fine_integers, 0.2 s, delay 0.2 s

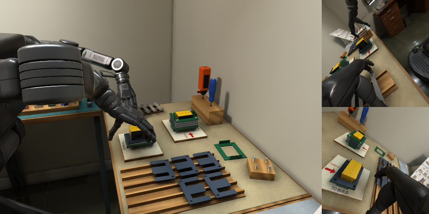R 440 -63 92, 0 0 -100, 100 0 0, 96, tips 15 -25 117, 21 93 126, 4 99 125, -13 117 116, -29 114 95. L 403 275 23, 2 -7 -100, -20 98 -8, 96, tips 16 21 119, 21 -113 120, 4 -87 125, -13 -114 117, -28 -110 98. Base. Camera 455 -765 529, 10 90 -42, 99 -11 0
44038,-6285,9183,-22177,-22192,26,9600,1543,-2528,11670,2073,9321,12563,364,9870,12495,-1260,11700,11582,-2853,11377,9539,40316,27475,2254,-3117,31078,-1175,9600,1562,2064,11855,2075,-11343,12015,372,-8734,12540,-1254,-11372,11713,-2808,-11004,9834,0,0,0

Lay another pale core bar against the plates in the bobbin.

44032,-6283,9186,-22175,-22192,26,9600,1550,-2531,11669,2068,9316,12565,365,9875,12490,-1268,11777,11546,-2852,11380,9559,40337,27494,2281,-3120,31094,-1196,9090,1542,1939,11933,2052,-11270,11993,464,-8115,12440,-1258,-11407,11757,-2817,-11115,9826,-2,2,-1
